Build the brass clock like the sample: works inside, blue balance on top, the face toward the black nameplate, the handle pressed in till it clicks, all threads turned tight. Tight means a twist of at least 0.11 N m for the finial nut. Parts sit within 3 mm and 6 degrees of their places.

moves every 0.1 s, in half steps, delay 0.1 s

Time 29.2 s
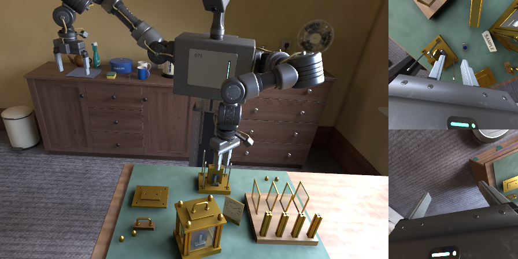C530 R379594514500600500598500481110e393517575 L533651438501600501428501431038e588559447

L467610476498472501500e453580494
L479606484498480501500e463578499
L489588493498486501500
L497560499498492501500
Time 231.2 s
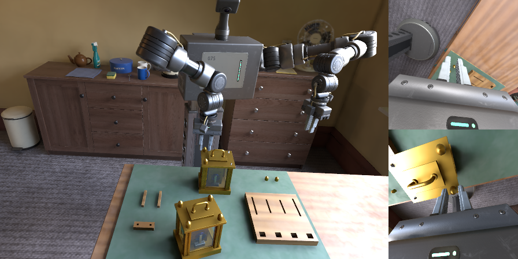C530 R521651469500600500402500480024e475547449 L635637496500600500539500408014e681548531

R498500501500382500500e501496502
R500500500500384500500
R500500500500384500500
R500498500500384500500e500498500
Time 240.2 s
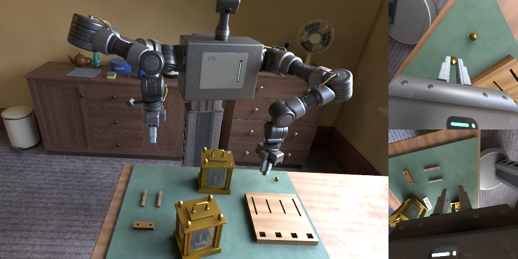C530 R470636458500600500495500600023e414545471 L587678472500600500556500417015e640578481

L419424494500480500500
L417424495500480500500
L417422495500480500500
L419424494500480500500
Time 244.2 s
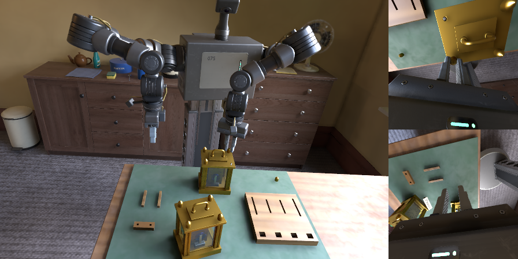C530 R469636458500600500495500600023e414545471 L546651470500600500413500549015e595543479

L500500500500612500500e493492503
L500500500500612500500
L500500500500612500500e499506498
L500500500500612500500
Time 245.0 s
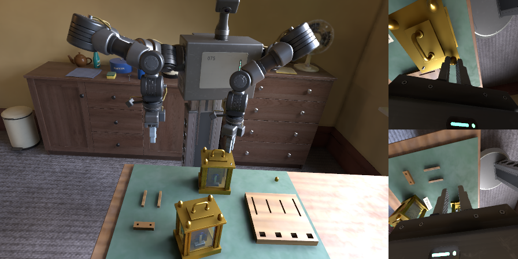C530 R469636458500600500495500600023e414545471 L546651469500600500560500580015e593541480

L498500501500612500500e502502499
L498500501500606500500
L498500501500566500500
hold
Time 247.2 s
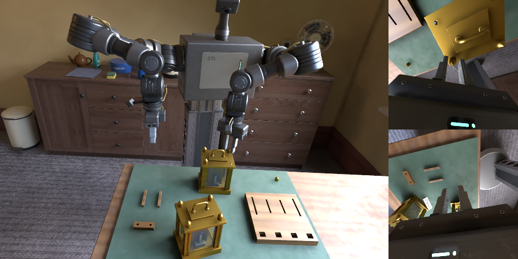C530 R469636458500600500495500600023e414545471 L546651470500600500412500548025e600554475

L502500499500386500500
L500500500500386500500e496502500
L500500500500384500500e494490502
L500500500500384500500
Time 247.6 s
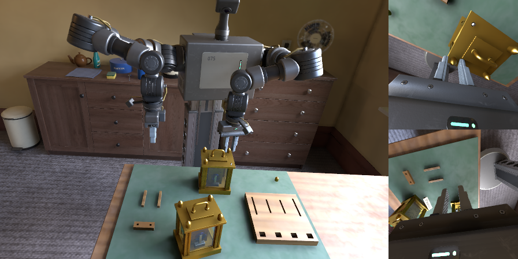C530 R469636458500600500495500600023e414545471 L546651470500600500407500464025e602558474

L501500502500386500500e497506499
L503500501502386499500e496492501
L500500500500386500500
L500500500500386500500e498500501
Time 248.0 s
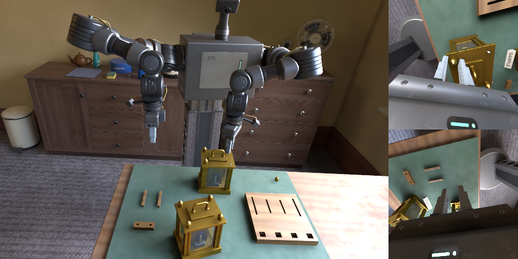C530 R469636458500600500495500600023e414545471 L546651470500600500468500405025e601557475

L500500500500384500500e496494501
L500498500500386500500
L501500502500386500500e503516497
L503500501500394500475e503494501
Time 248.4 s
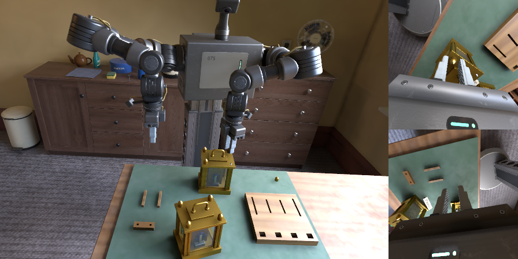C530 R469636458500600500495500600023e414545471 L546651470500600500552500415025e601558474

L500500500500434500500
hold
hold
hold
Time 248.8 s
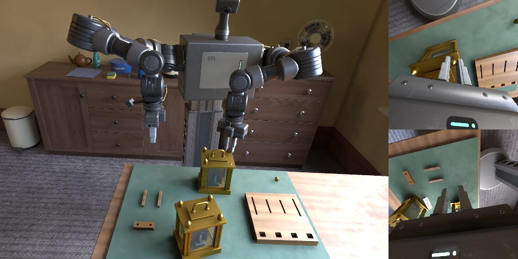C530 R469636458500600500495500600023e414545471 L546651470501600500587499451015e601558474

hold
L500500500500508500500
L500498500500548500500e497484503
L500496500500592500500
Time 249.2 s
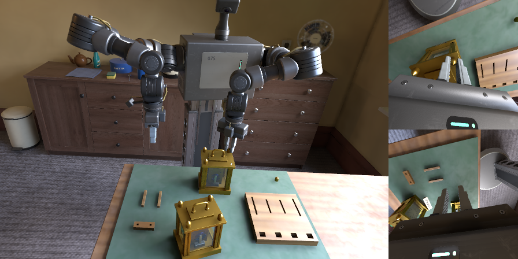C530 R469636458500600500495500600023e414545471 L546651470500600500584500445015e601558474

L500496500500612500500
L500496500500614500500e492474507
L500496500500614500500
L500496500500614500500
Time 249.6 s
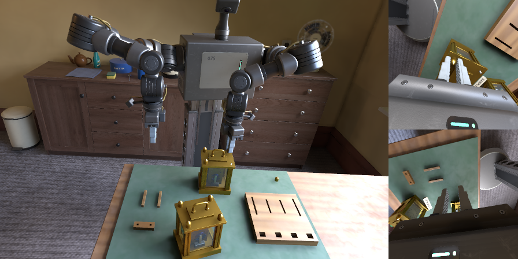C530 R469636458500600500495500600023e414545471 L546651470500600500515500401015e600553476

L500496500500612500500e488474509
L500496500500616500500
L500496500500616500500
L500496500500614500500e486474509
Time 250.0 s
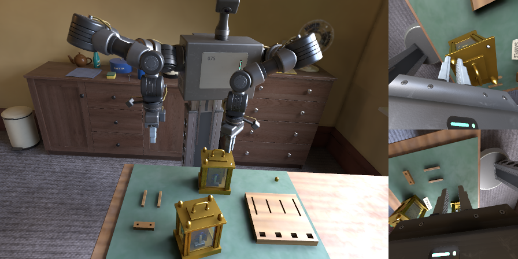C530 R469636458500600500495500600023e414545471 L546651470500600500427500432015e597547477

L500496500500614500500
L500496500499614498500
L500496500499616498500
L500496500500616500500e483472513
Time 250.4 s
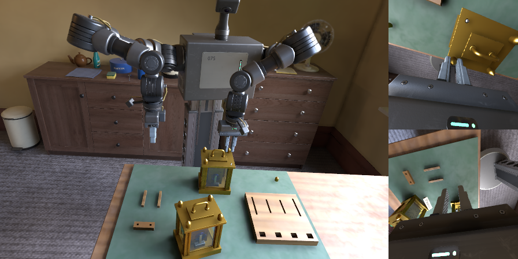C530 R469636458500600500495500600023e414545471 L546651470500600500401500512015e594543479

L500496500500616500500e491490505
L500496500500614500500
L500496500500614500500e499496503
L500496500500614500500e502500499
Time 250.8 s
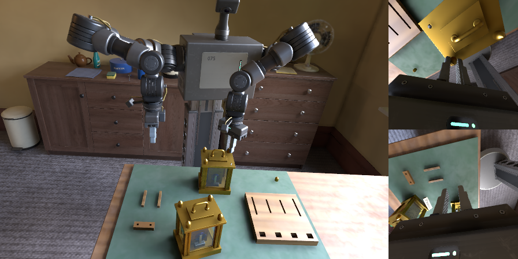C530 R469636458500600500495500600023e414545471 L546651470500600500437500578015e593541480

L498496501500614500500
L498496501500616500500e504500499
L498496501500616500500
L498496501500614500500e503498501
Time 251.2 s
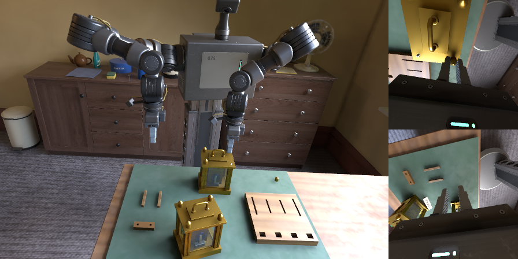C530 R469636458500600500495500600023e414545471 L546651470500600500519500598015e592541480

L498496501500614500500
L498496501500614500500
L498496501500614500500
L498494501500608500500
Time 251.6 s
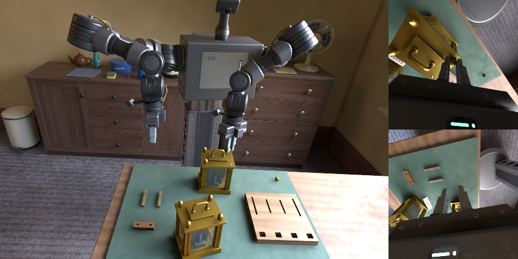C530 R469636458500600500495500600023e414545471 L546651470500600500592500539015e591539481

L498494501500568500500
L500494500500524500500
hold
hold
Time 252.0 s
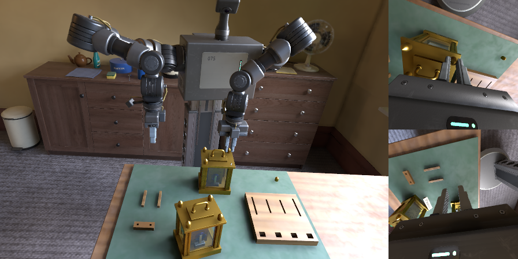C530 R469636458500600500495500600023e414545471 L546651470500600500600500510015e590538482

L498496501500450500510
L498498501500402500500
L498498501500386500500
L501500502500386500500
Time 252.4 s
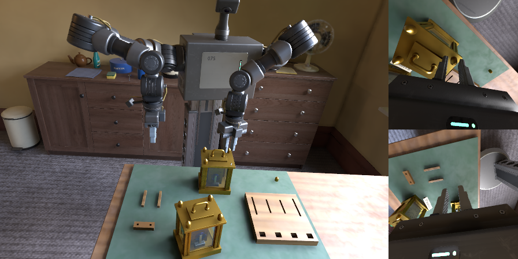C530 R469636458500600500495500600023e414545471 L545651469500600500584500554025e591540481

L503502501500386500500
L503502501500386500500
L501500502500386500500e514516493
L500500500500386500500
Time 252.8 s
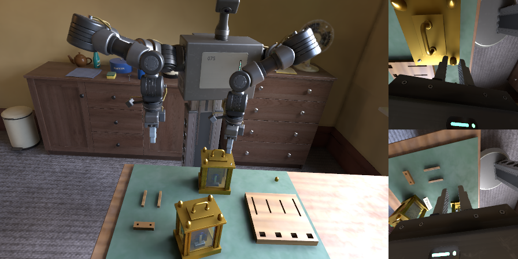C530 R469636458500600500495500600023e414545471 L546651470500600500513500599025e595545478

L500500500500386500500
L500500500500386500500
L500500500500388500500
L500500500500388500500e509516495
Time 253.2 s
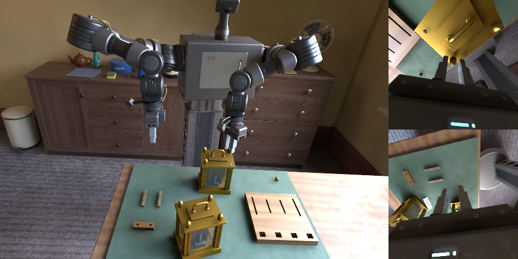C530 R469636458500600500495500600023e414545471 L546651470500600500433500574025e598550477

L500500500498384501500
L501500502500384500500
L499500503500386500500
L500500500500386500500
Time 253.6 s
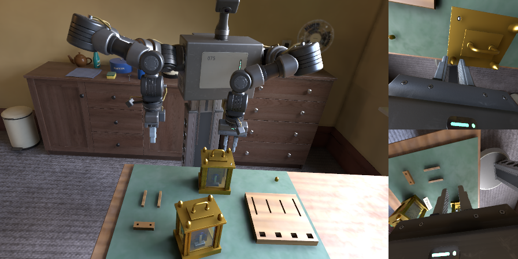C530 R469636458500600500495500600023e414545471 L546651470500600500400500496025e600554475

L500500500500388500500e503516497
L500500500500386500500e504506499
L501500502500384500500e496494501
L501498502500386500500
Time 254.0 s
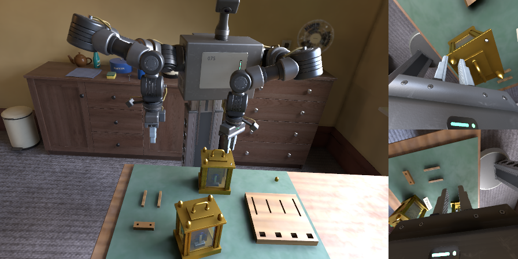C530 R469636458500600500495500600023e414545471 L546651470500600500448500415025e601557475

L500498500500388500500e500500500
L502500499500386500500e496494501
L500500500500386500500
L501500502500386500500e504506499
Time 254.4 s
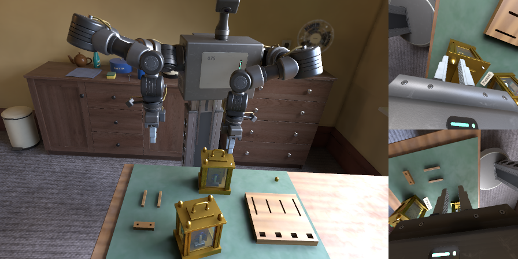C530 R469636458500600500495500600023e414545471 L546651469500600499520499402025e601557475

L500500500500386500500e496494501
L500500500500394500475
L501500502500434500500e504504499
L500500500501476502500
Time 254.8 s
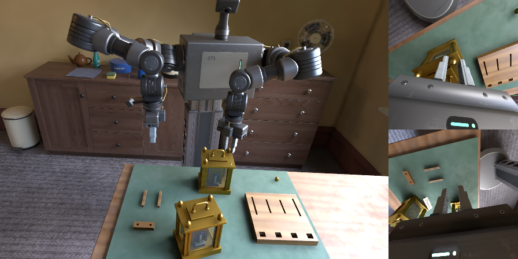C530 R469636458500600500495500600023e414545471 L546651470501600500585499448022e601558474

hold
L500500500500500500500
hold
L500500500500508500500
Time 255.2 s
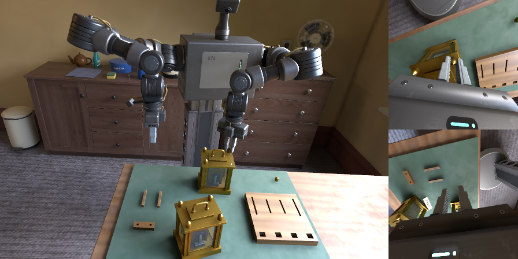C530 R469636458500600500495500600023e414545471 L546651470500600500586500450015e602558474

L500498500500548500500
L500496500500592500500e491478505
L498496501500610500500
L498496501500614500500
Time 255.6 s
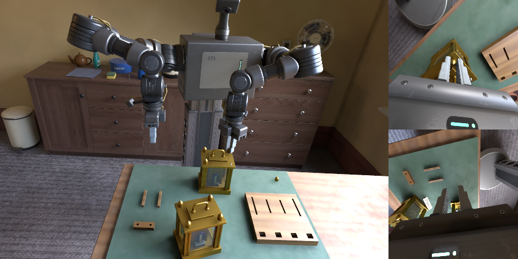C530 R469636458500600500495500600023e414545471 L546651470500600500554500416015e601556475

L498496501500614500500e490472508
L498496501500614500500
L498496501500614500500
L498496501500614500500
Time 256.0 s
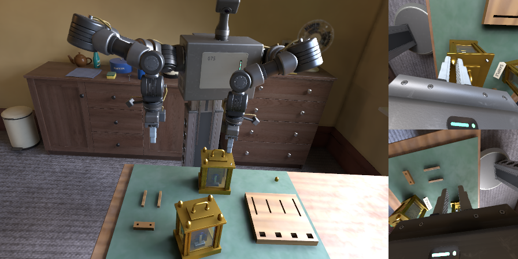C530 R469636458500600500495500600023e414545471 L546651470500600500471500404015e599551476

L498496501500614500500e488474509
L498496501500614500500
L498496501500614500500
L500496500500614500500e486474509
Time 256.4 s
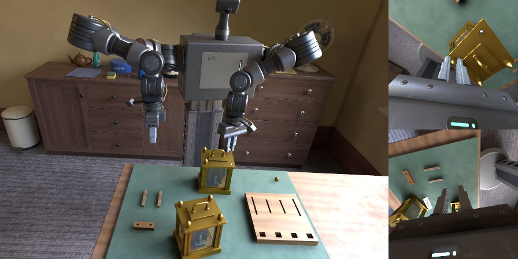C530 R469636458500600500495500600023e414545471 L546651470500600500408500460015e597547478

L500496500500614500500
L500496500500614500500
L500496500500614500500
L500496500500614500500e495492504
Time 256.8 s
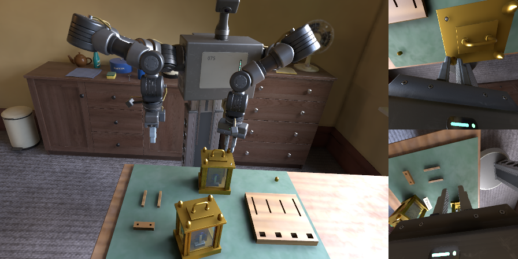C530 R469636458500600500495500600023e414545471 L546651470500600500410500544015e594543479

L500496500500614500500
L500496500498614501500e499496503
L500496500498614501500e503498501
L500496500500616500500e503496501
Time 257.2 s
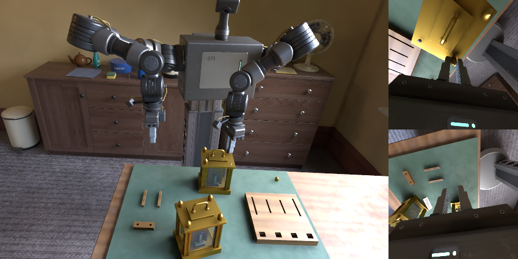C530 R469636458500600500495500600023e414545471 L546651470500600500476500597015e593541480

L500496500500614500500e502500499
L500496500500614500500
L500496500500616500500e501496502
L500494500500614500500e503500501
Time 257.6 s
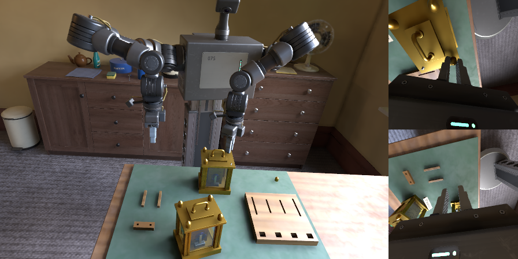C530 R469636458500600500495500600023e414545471 L546651470500600500567500574015e593541480

L500494500500614500500
L500494500500606500500
L500494500500568500500
hold
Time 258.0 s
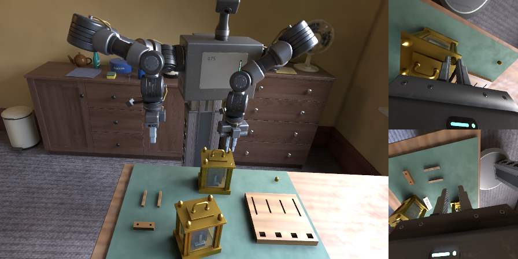C530 R469636458500600500495500600023e414545471 L546651470500600500599500515015e591540481

hold
hold
L500496500498452501510
L500498500498404501500
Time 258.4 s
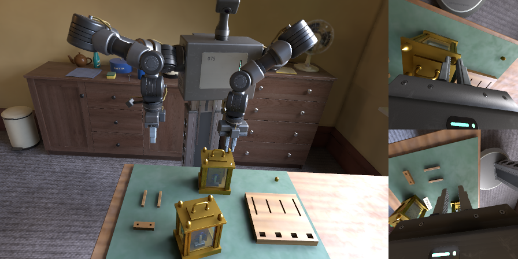C530 R469636458500600500495500600023e414545471 L546651469500600500597500524019e592540481

L501500502500386500500
L501502502502386499500e514518491
L500500500500384500500
L498500501500384500500
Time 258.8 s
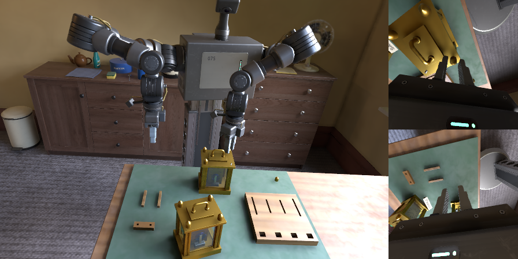C530 R469636458500600500495500600023e414545471 L546651469500600500554500584025e594543479

L501500502500386500500
L503500501500386500500
L500500500500384500500e511516494
L500500500500384500500
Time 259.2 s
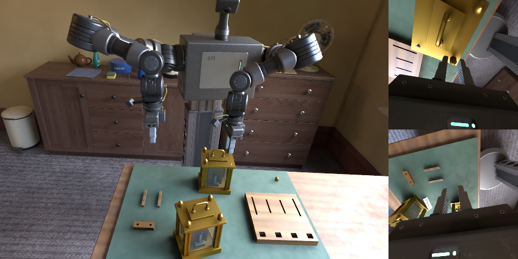C530 R469636458500600500495500600023e414545471 L546651470500600500460500591025e598549477

L500500500500386500500
L498500501500386500500
L500500500500386500500
L501500502500386500500e505516496
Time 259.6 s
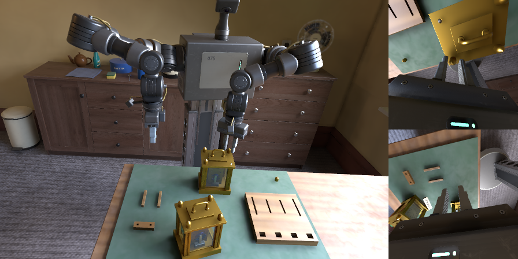C530 R469636458500600500495500600023e414545471 L546651470500600500408500538025e600553476

L501500502500386500500
L500500500499386498500
L500500500500386500500e503516497
L500500500500386500500e498496501
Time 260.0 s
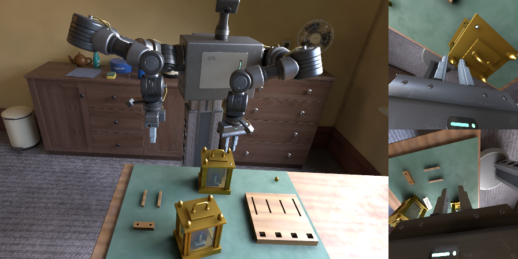C530 R469636458500600500495500600023e414545471 L546651470500600500411500454025e601557475

L500500500500384500500
L501500502500386500500e500502500
L501500502500386500500e494492502
L500498500500384500500
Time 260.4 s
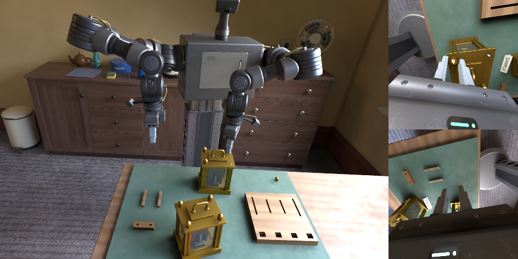C530 R469636458500600500495500600023e414545471 L546651470500600500488500401025e601557475

L500500500500384500500e502502499
L502502499500386500500e501490502
L500500500500388500500
L501498502500394500475
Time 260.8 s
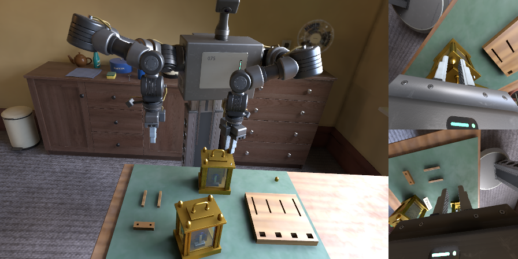C530 R469636458500600500495500600023e414545471 L546651470500600500568500427025e601558474

L501500502500434500500
L500500500500478500500
hold
L500500500501508502500
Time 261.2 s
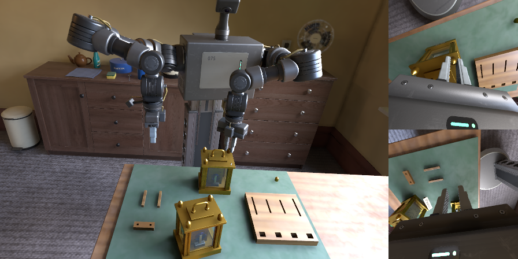C530 R469636458500600500495500600023e414545471 L546651470501600500587499451015e602560474

L500498500501548502500e497488503
L500498500500592500500
L500498500500610500500
L500498500500612500500e488474507
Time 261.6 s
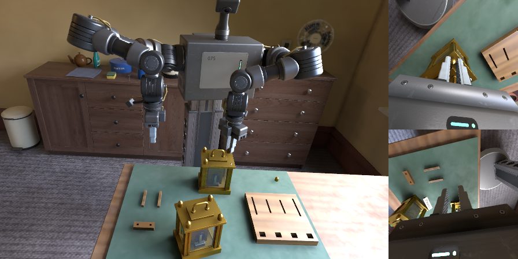C530 R469636458500600500495500600023e414545471 L546651470500600500555500417015e602557475

L500498500500616500500
L500498500500616500500
L500496500500614500500
L500496500500614500500e488474509
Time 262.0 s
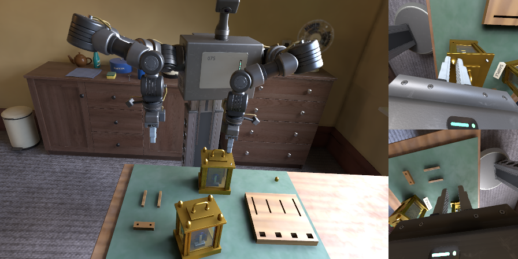C530 R469636458500600500495500600023e414545471 L546651470500600500472500404015e600553476

L500496500500616500500
L500496500500616500500
L500496500500614500500e484476508
L500496500500614500500
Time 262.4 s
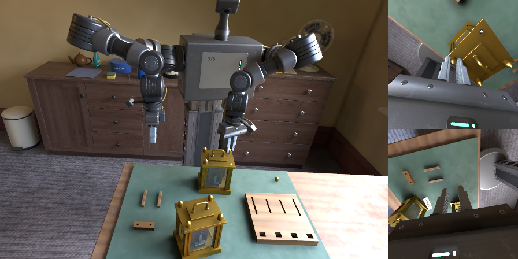C530 R469636458500600500495500600023e414545471 L546651470500600500408500460015e598548477

L500496500498614501500
L500496500498614501500e485472512
L500496500500614500500
L500496500500614500500
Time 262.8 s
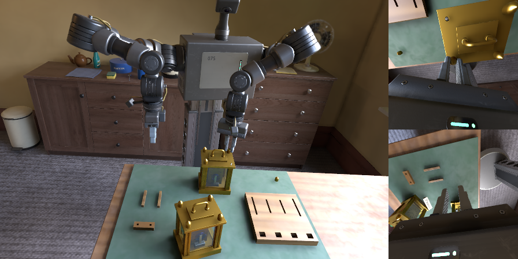C530 R469636458500600500495500600023e414545471 L546651470500600500415500553015e593542480

L500496500500616500500e497494503
L500496500500614500500
L500496500500614500500e502500499
L500496500500614500500
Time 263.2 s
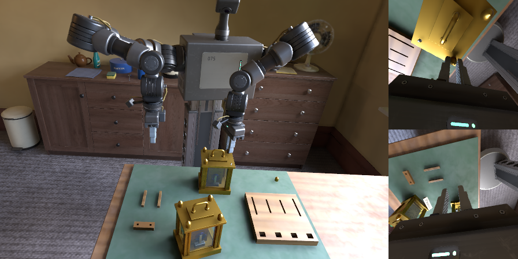C530 R469636458500600500495500600023e414545471 L546651470500600500476500597015e592541480

L500496500500614500500e502500499
L500496500500614500500e506504498
L500496500500614500500
L500496500500616500500e501498502
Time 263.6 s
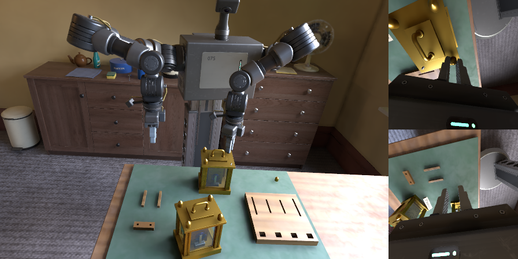C530 R469636458500600500495500600023e414545471 L546651470500600500558500581015e593542480

L500496500500614500500
L500496500500606500500
L500496500500566500500
L500496500500524500500
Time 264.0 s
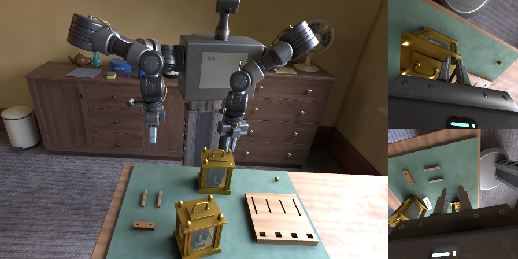C530 R469636458500600500495500600023e414545471 L546651470500600500599500512015e592540481

hold
hold
L500498500500452500510
L500498500500402500500
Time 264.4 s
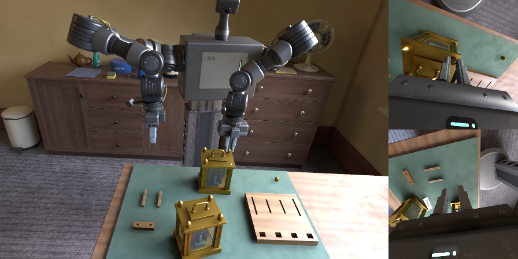C530 R469636458500600500495500600023e414545471 L546651470500600500597500524015e592541480

L500500500500386500500
L501502502500386500500
L499502503500384500500
L500500500500386500500
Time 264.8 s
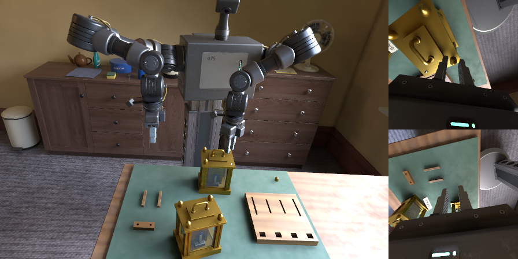C530 R469636458500600500495500600023e414545471 L546651470500600500553500585025e595544479

L500500500500386500500e512516493
L500500500500384500500
L501500502500386500500
L500500500500388500500
